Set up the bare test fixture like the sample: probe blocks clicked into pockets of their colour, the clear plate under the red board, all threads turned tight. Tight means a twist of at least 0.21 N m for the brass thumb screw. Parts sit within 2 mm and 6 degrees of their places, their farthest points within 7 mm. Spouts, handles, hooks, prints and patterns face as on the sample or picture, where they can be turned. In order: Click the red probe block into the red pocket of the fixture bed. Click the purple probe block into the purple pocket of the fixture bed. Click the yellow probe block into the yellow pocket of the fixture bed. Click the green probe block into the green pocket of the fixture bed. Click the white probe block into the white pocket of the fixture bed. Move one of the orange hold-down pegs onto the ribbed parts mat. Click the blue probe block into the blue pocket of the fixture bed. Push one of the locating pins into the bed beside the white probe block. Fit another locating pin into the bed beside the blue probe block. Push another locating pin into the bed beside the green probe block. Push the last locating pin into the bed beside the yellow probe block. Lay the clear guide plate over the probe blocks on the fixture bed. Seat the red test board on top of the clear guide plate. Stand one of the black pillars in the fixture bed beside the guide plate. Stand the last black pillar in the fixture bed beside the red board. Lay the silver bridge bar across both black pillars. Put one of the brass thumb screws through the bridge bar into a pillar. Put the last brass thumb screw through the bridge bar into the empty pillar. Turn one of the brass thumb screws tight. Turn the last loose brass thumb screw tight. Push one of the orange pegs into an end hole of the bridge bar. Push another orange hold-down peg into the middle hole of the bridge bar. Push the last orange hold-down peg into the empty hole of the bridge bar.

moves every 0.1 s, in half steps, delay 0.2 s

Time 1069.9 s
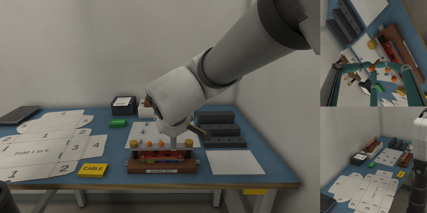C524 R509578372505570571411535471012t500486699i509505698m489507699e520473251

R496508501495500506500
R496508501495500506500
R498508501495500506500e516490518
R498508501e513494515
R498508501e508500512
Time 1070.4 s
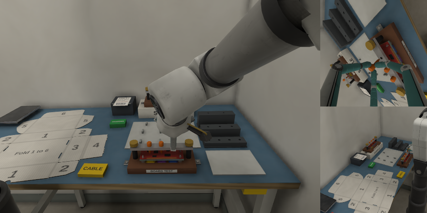C524 R509580372503572570410533471012t500486699i509505698m489507699e522472253

R496510501498500501500
R496508501
hold
R498502501
hold
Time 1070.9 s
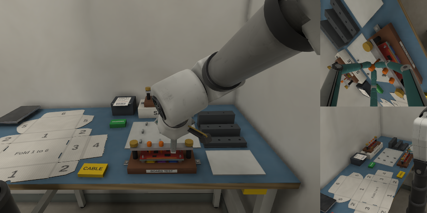C524 R509582372502573569410531470012t500486699i509505698m489507699e523473254

hold
R498502501i497499500m509490496
R498504501t500509497i496499499m510489495
R496506501t500510497i495498498m511488494
R496508501
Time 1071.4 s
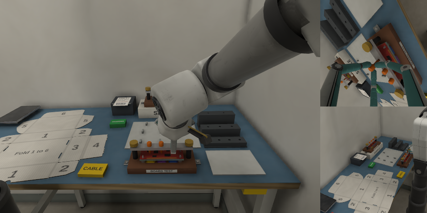C524 R509582372502573568410531470012t500486699i508505698m489507699e523473254

R498508501i496498499
R498508501i497498499m511489495
hold
hold
hold
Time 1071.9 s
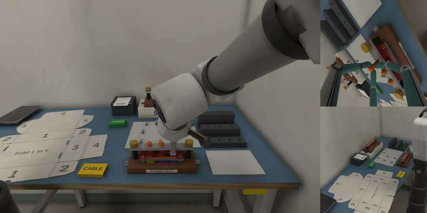C524 R509583372502573569410531470011t500486699i507504698m488506699e523474254

Rt500507498i498499499m509492496
Rt500502499i499500500m503497499
Rt500499500i501500500m499500500
Rt500499500i501501500m499501500
Rt500498500i502501500m499501500
Rt500498500i503502500m498501500
Rt500497500i504502500m497501500
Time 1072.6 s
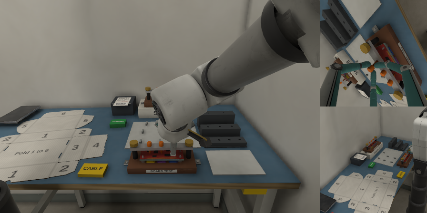C524 R509584372502573568410531470014t500484699i508505698m486508699e523475254

Rt500499500
Rt500499500i505503501m498501500
Rt500499500i505503501
Rm500501500
R498492499498500501500t500499501i503501501m500501500
R498484499496500499500t500501501i499499501m503499500
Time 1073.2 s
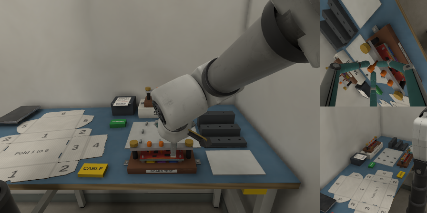C524 R509584372502573568410531470023t500482699i514508698m483509699e523475254

R498474499487500500500t500504501i497498501m504498500
R499468502479500500500t500505500i496498500m504498500
R498466509469500501500t500506500i495497500m504497500
R498468513461500501500t500506500i495497500m504497500
R495472518456500501500t500506500i495498500m504497500
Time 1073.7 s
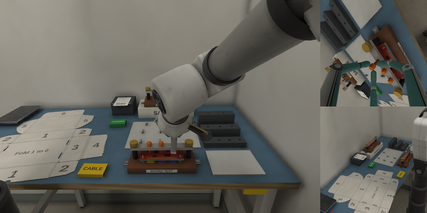C524 R509581371502577564410529469019t500484700i514508700m486508699e526470257

R495478518454500501500t500506500i495497500m504498500
R495482518454500501500t500506500i495497500m504498500
R495486518452500502500t500506500i495497500m504498500
R495488518452500502500i496498500m504498500
R495492518454500501500t500502499i498499499m501499500
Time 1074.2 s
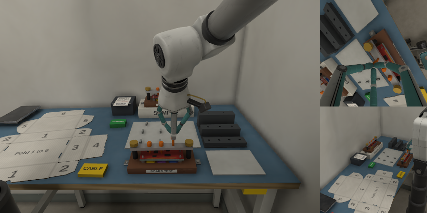C524 R509577372502592539409518462002t500494700i506504700m492504700e536462274

R496496516458500500500t500507497i492495496m507496497
R496500514463500501500
R497504509471500500500i493495497
R496506507479500500500
R497508503
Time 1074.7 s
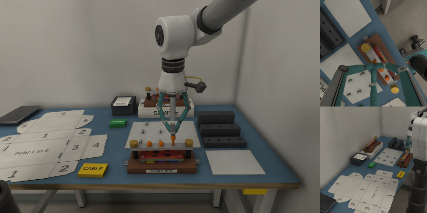C524 R509576374500600509409504458000t500496700i505504700m494504700e543465295

R498510501
R497516497
R497522497
R497528497t500510496i489492495m511493495
R499532498t500513495i484490493m515491493
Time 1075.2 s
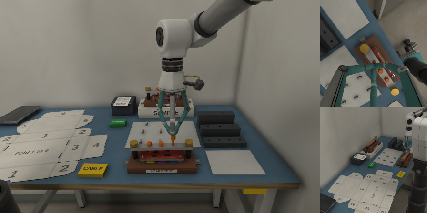C524 R509578374500600500409500458000t500496700i504504700m494504700e545467303

R499532496
R499532496
R497530497
R499530496
R499526496t500512496i487491494m513492494
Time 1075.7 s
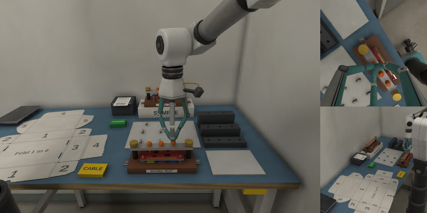C524 R509584374500600500409500458000t500497699i504504699m495503699e545467306

R499528496t500508497i490493496m509494496
R499530498
R499528496t500508498
R499522496
R499516496i491493498
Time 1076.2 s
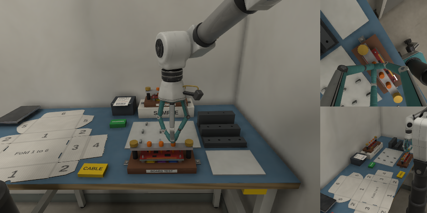C524 R509585374501600501409501458000t500497698i504504698m494504699e545468307

R499500496t500504500i494495499m506496498
R499484496t500498500i500498500m501499499
R499474496t500489501i509503501m493503500
R498468499t500484500i513506500m488506500
R496474499
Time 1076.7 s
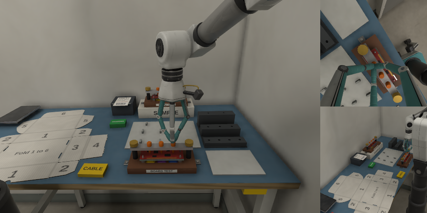C524 R509585374500600500409500458000t500496699i505504699m494504699e545468306

R496484499
hold
hold
hold
hold
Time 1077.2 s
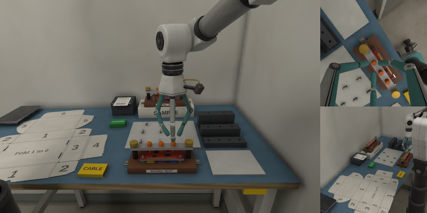C524 R509581374500600500409500458028t500480699i517510699m482510699e545467304

hold
R497498497
R496498495
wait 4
R498488499t500495500i504503500m496503500
R495476497
